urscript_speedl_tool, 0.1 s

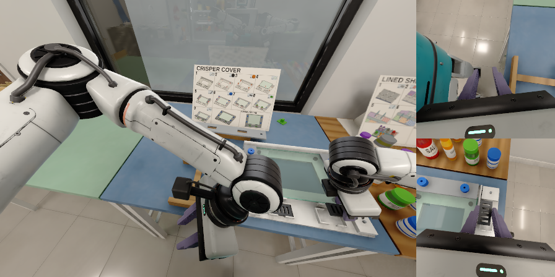R 398 432 141, 50 86 -8, -16 0 -99, 35. L -61 402 77, -49 87 -6, -12 0 99, 38. Base. Camera 497, 0 71 71, 100 0 0

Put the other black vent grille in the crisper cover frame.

speedl(in_tool([-0.055, 0.031, 0.018, 0.00, 0.00, 0.00]), a=5) # right
rq_move(254) # right
speedl(in_tool([0.000, 0.000, 0.000, 0.00, 0.00, 0.00]), a=5) # left
rq_move(179) # left
set_base([0.000, 0.000, 0.00])
